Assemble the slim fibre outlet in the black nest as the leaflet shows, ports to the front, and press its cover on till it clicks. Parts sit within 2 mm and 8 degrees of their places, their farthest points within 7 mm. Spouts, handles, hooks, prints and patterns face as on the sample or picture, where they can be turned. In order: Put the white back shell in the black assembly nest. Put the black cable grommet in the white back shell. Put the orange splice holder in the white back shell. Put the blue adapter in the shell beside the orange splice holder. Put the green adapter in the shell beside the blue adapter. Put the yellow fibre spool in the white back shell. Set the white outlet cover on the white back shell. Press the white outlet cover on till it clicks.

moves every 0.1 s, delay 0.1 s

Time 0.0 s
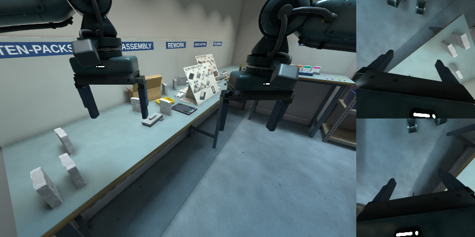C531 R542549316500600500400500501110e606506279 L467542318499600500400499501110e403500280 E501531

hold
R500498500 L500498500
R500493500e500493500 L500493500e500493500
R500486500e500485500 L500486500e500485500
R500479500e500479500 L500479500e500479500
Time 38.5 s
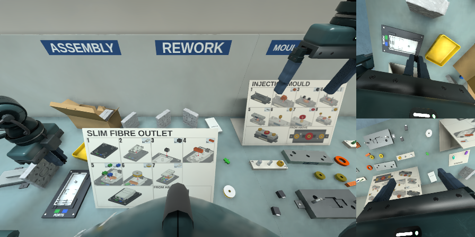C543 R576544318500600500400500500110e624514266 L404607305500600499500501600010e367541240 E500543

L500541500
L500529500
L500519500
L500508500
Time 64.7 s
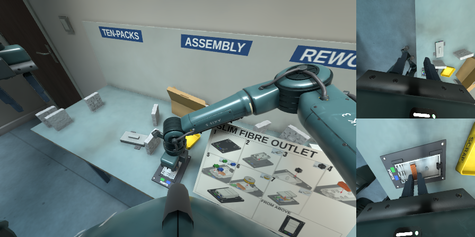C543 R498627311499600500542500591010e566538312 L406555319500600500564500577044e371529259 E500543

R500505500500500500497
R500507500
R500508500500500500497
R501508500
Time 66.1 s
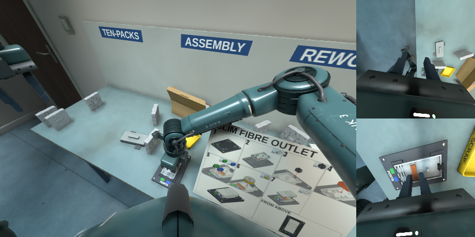C543 R497628311499600500542500591019e565539312 L406555319500600500564500577044e371529259 E500543

hold
R500498500
R500495500
R500492500
R500492500
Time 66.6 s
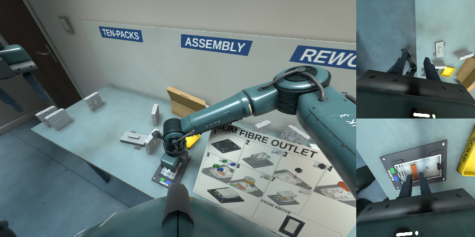C543 R497627311499600500542500591019e566538312 L406555319500600500564500577044e371529259 E500543

R500493500
R499495501500500500494
R495499503
R491503504500500499494
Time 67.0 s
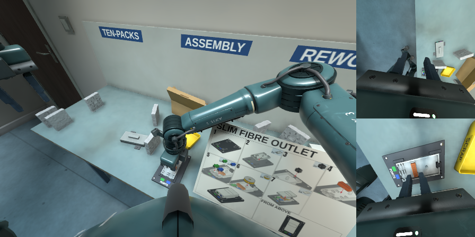C543 R497625312499600500542500591016e566537311 L406555319500600500564500577044e371529259 E500543

R492506503500500499495
R497506502500500499497
R500508500500500500497
R501510500
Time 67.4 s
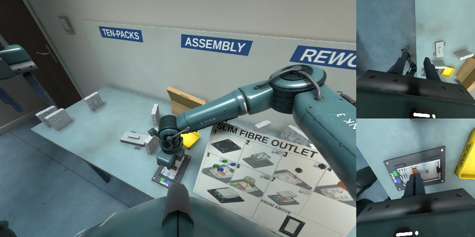C543 R495626313500600500542500591003e563538312 L406555319500600500564500577044e371529259 E500543

R500511500
R500514500
R500517500
R501518500
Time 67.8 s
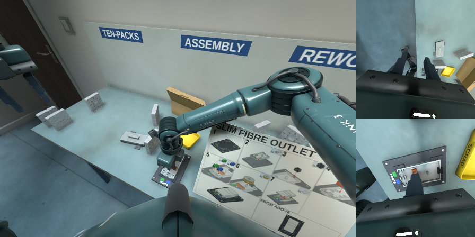C543 R494628313500600501542499591000e562540312 L406555319500600500564500577044e371529259 E500543

R501519500
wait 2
R500509500
R500500500
R500493500
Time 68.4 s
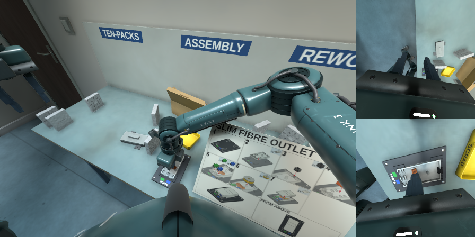C543 R494627313500600501542499591000e562539312 L406555319500600500564500577044e371529259 E500543

R500485500e502487499
R500473499
R500463500
R500453500
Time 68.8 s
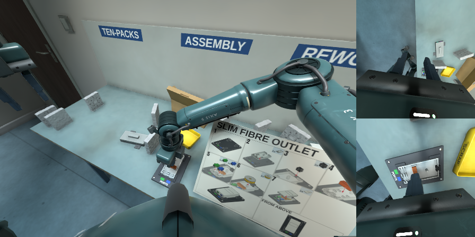C543 R495620313500600500542500591000e564534311 L406553319500600500564500577044e371528259 E500543

R501449500499500500534
R504449503499498500500
R508454507500496500500
R517464513500493500500
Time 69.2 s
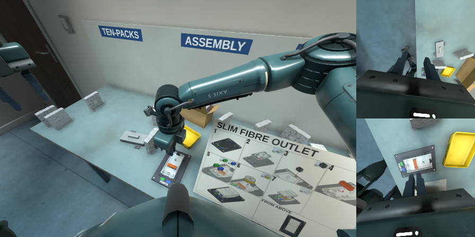C543 R495600313500600500541500591011e568523309 L406553319500600500564500577044e372528259 E500543

R526474520499489501500
R534484528499485501500
R540490533499482501500e533502492
R542493535499481501500
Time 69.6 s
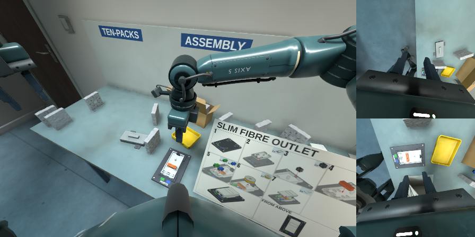C543 R505588321499600499527501596034e579520306 L406553319500600500564500577044e372528259 E500543

R543493535500481501500
R543493534500481501500
R542492534500480502500
R542492534500480502500
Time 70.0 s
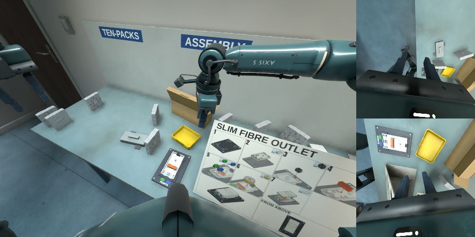C543 R523585336497600498500502600034e591523302 L406555319500600500564500577044e371529259 E500543

R542492535500481502500
R542493535500481501500
R542493534501480501500
R542493534501481502500
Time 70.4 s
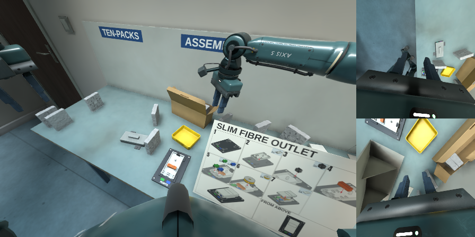C543 R541582351495600496472502596034e597526300 L406554319500600500564500577044e371529259 E500543

R540495533501482502500
R535504529500484501500
R527514523500486501500
R517528515501491501500e496511505
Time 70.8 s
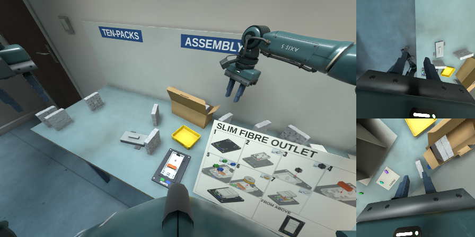C543 R558581364493600495449501586034e597529300 L406554319500600500564500577044e371529259 E500543

R509540508501495500500
R504544503
R501541501
R500531501
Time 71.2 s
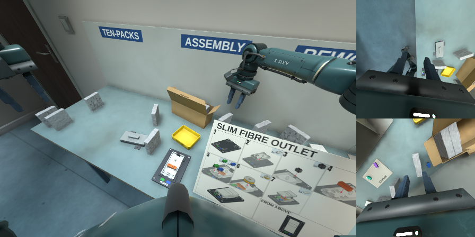C543 R563595368493600494441500581034e596535302 L406554319500600500564500577044e371529259 E500543

R500519500
R499509500
hold
R500500500
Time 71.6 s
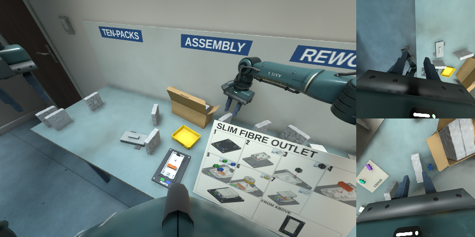C543 R563605368493600495441500581034e596539302 L406555319500600500564500577044e371529259 E500543

hold
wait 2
R499503502500501500500
R499507504
R499513505500501500500
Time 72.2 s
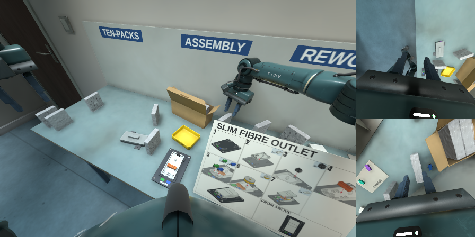C543 R563606369493600495442500581034e595540303 L406555319500600500564500577044e371529259 E500543

R499516505500502500500
R500518504
R500517502
R500515500
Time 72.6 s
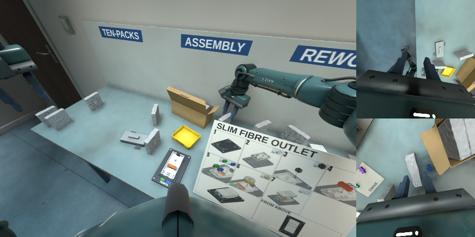C543 R562612371493600495443500582034e593543304 L406555319500600500564500577044e371529259 E500543

R500511500
hold
hold
hold
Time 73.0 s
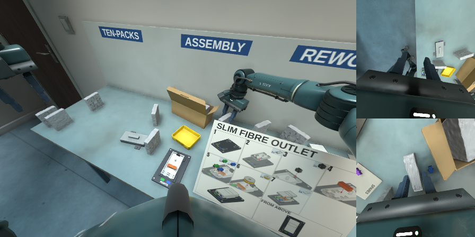C543 R562616371493600495443500582034e592545304 L406555319500600500564500577044e371529259 E500543

R500500500500500500497
R500500500500500500496
hold
R500500500500500500497
hold
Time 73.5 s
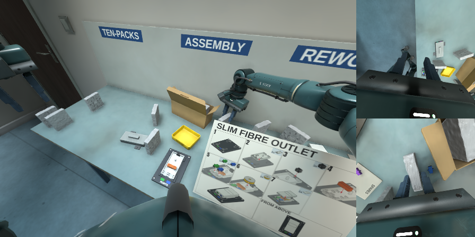C543 R562616371493600495443500582030e592545304 L406555319500600500564500577044e371529259 E500543

R500500500500500500497
hold
R500500500500500500497
hold
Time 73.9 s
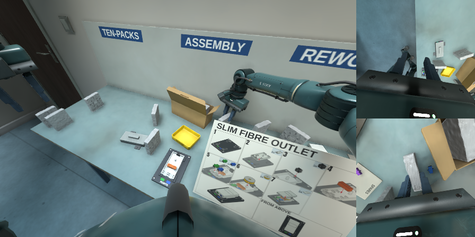C543 R562616371493600495443500582024e592545304 L406555319500600500564500577044e371529259 E500543

R500500500500500500497
hold
hold
R500500500500500500496
R500500500500500500509
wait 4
R500498499
R500495497500501500500
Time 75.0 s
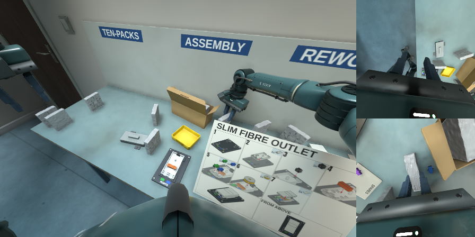C543 R562616371493600495443500582020e592545304 L406555319500600500564500577044e371529259 E500543

R500494490500504500500
R499495481500507500500
R498497473500509500500
R497499468500511500500
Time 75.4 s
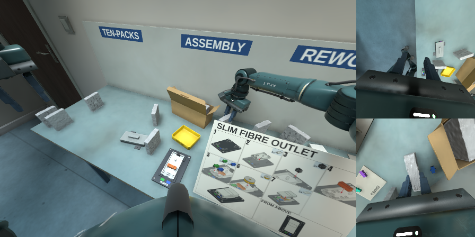C543 R562614367493600496448500585020e597543302 L406555319500600500564500577044e371529259 E500543

R497500465500512500500
R497500464499512501500e524493482 Le500500500
R497500466499512501500
R497501469499511500500
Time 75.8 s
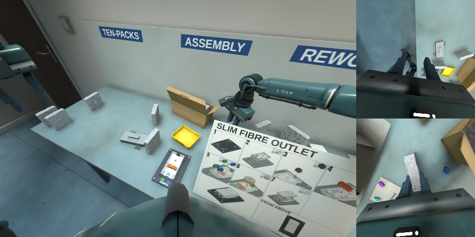C543 R561614352492600497462500593020e608541294 L406555319500600500564500577044e371529259 E500543

R498504478500508500500
R499505487500505500500
R500505494
R500504498
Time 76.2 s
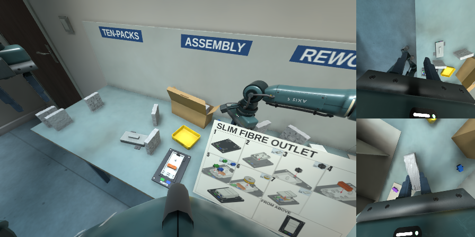C543 R560615343492600498474500597020e613540289 L406555319500600500564500577044e371529259 E500543

hold
R500501500
hold
hold
Re498495502 Le500500500
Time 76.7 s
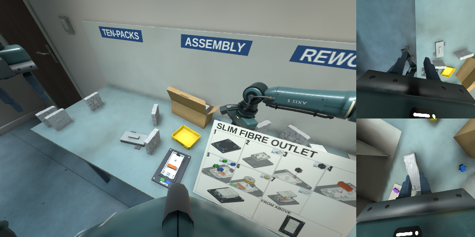C543 R560616342492600498475500597020e613541289 L406555319500600500564500577044e371529259 E500543

Re496487503
R499501500e495484504
Re494482504
Re492479505
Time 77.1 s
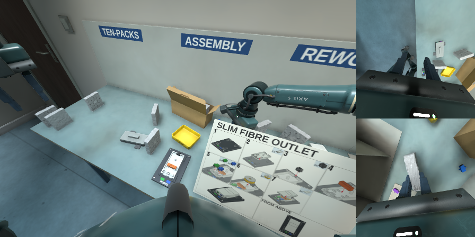C543 R560616342492600498475500597020e612537290 L406554319500600500564500577044e372529259 E500543

Re492481504
hold
hold
hold
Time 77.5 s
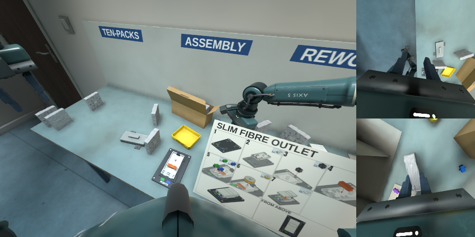C543 R560616342492600498475500597020e610529291 L406554319500600500564500577044e371529259 E500543

R500501500500500500518
hold
hold
hold
hold
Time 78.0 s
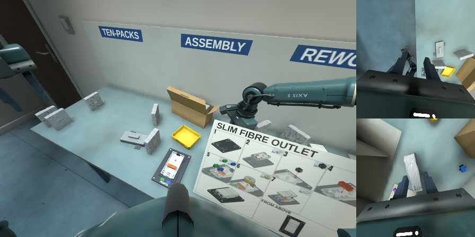C543 R560616342492600498475500597038e610529291 L406554319500600500564500577044e371529259 E500543

hold
R500497500
R500494500
R500487500
R500480501500501500500
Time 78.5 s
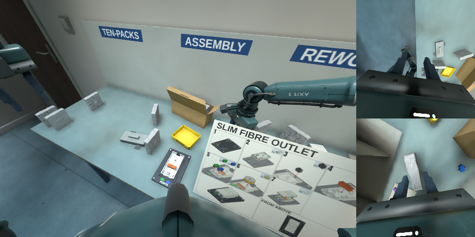C543 R560614342492600498475500597038e610529291 L406554319500600500564500577044e371529259 E500543

R500476505501503501500
R501477510502506502500
R502484518504512503500
R502494527505518505500
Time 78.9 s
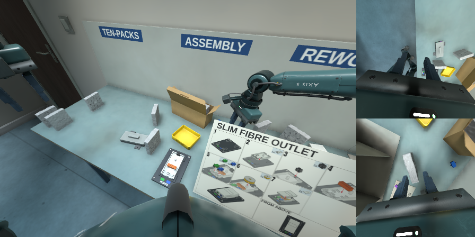C543 R560605345490599501481497598038e611526289 L406554319500600500564500577044e371529259 E500543

R502501535506522507500e495503506
R503505539507524508500
R503507540507525509500
R503508540506525511500
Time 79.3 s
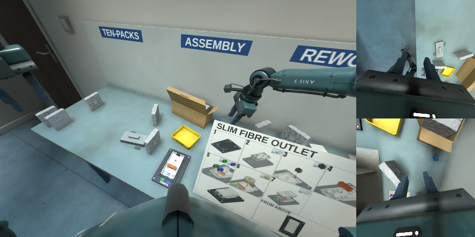C543 R562606360482597514514488598038e610527291 L406555319500600500564500577044e371529259 E500543

R502509537506525512500
R501511533505525512500
R499514527505524513500
R497517520504523514500
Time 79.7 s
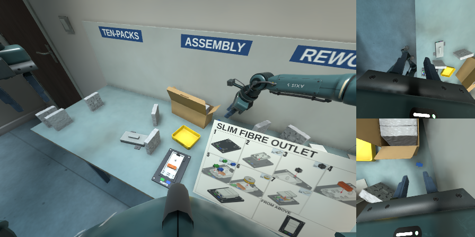C543 R562610375474592529550487586038e607533294 L406555319500600500564500577044e371529259 E500543

R496519514504522515500
R496518509503519514500
R497515506502515511500
R497510504501510507500e499504500
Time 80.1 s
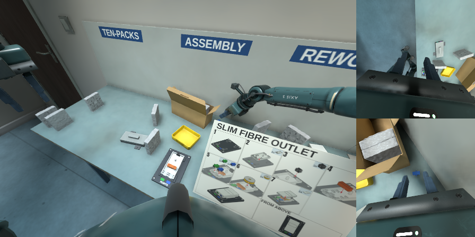C543 R560618380466584542575497566038e608540294 L406555319500600500564500577044e371529259 E500543

R498506502501505504500e499500500
hold
hold
hold
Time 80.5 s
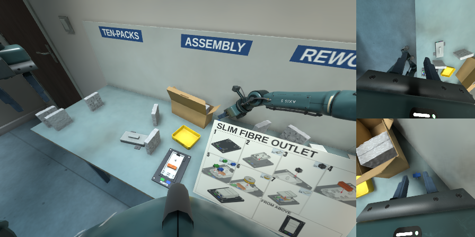C543 R560620381465582545579500561038e607541295 L406554319500600500564500577044e371529259 E500543

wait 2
R499503501
R498508503500501500500
R496515505
R495519507500502500500
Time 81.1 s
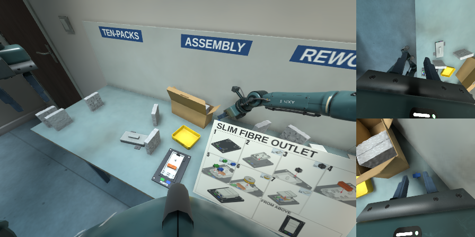C543 R559621381465582546579500561038e607541295 L406554319500600500564500577044e371529259 E500543

R495520506
R497518504
R499513501
R500507500
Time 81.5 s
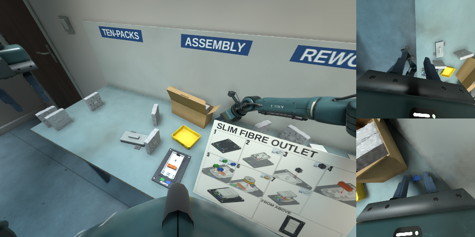C543 R558629384466582546581500559038e603547298 L406554319500600500564500577044e371529259 E500543

R500503500
hold
hold
hold
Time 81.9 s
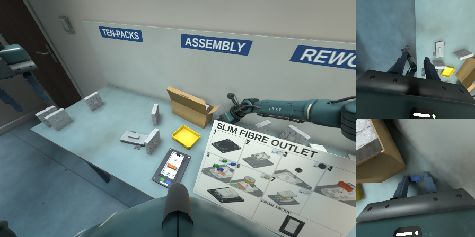C543 R558631384466582546580500559038e602548298 L406554319500600500564500577044e371529259 E500543

R500500500500500500494
hold
R500500500500500500494
R500500500500500500494
hold
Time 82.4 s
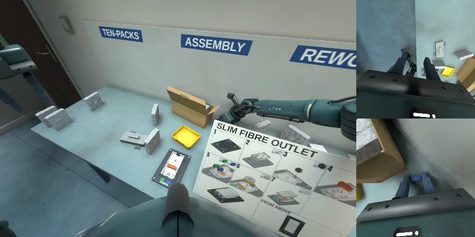C543 R558631384466582546580500559027e602548298 L406554319500600500564500577044e371529259 E500543

R500500500500500500494
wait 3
R500500500500500500494
hold
hold
R501496499500498498500
R502491497501495495500
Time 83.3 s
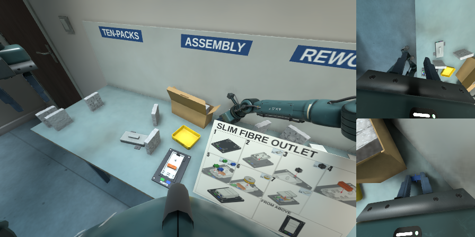C543 R558631384466582546580500559025e602548298 L406554319500600500564500577044e371529259 E500543

R504483495502490491500
R505476492502486488500
R506469487501482485500
R505466482500479483500
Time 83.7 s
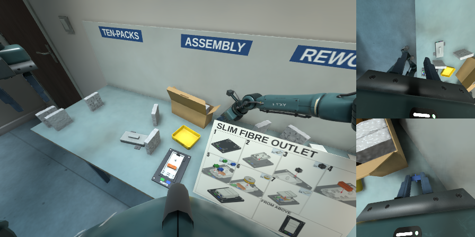C543 R559624382470585544571490569025e604542297 L406554319500600500564500577044e371529259 E500543

R502465476499478482500
R499466469498477482500
R497465464497477482500e510476487
R496466461496477482500e508477487
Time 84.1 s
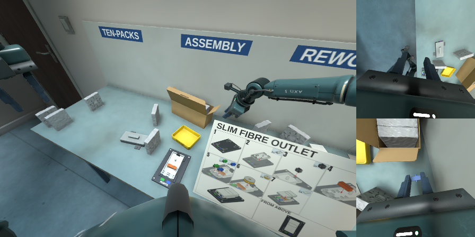C543 R560610372480591536542475587025e608530293 L406554319500600500564500577044e371529259 E500543

R495466461495476483500e505476488
R495466461494475483500e502474489
R495466460493475484500
R493467461492475485500
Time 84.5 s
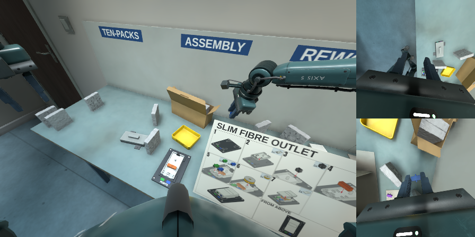C543 R559595356493596525503475597025e610520288 L406554319500600500564500577044e371529259 E500543

R487471465492475486500
R479477471491474486500
R468485479490473487500
R459492487490472489500
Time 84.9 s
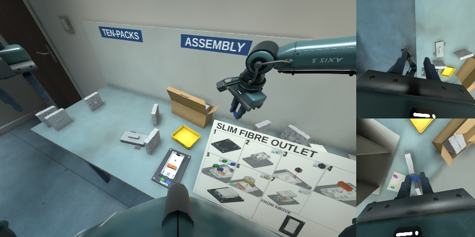C543 R554583342506599515464489592025e607511287 L406554319500600500564500577044e371529259 E500543

R453497492489472490500e452491527
R449499494489472490500e446494527
R447500495488472491500e443500526
R448501496488472492500e443506522
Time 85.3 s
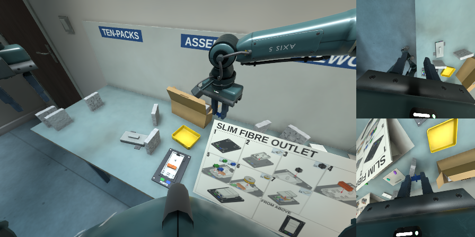C543 R535581337519598505429510570025e588507298 L406554319500600500564500577044e371529259 E500543

R449502496487472493500e443510518
R451503494486472494500e442509512
R457506491485472495500e448510508
R465512487485471496500e457515506
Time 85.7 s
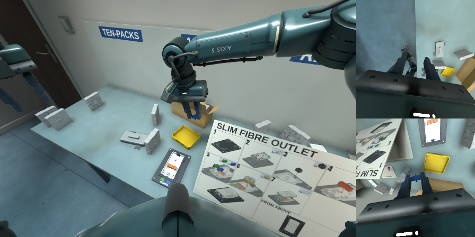C543 R513581335529596495410529533025e563511305 L406554319500600500564500577044e371529259 E500543

R476519482485471497500
R485524478484471498500
R490528475483471499500
R492530474482470499500
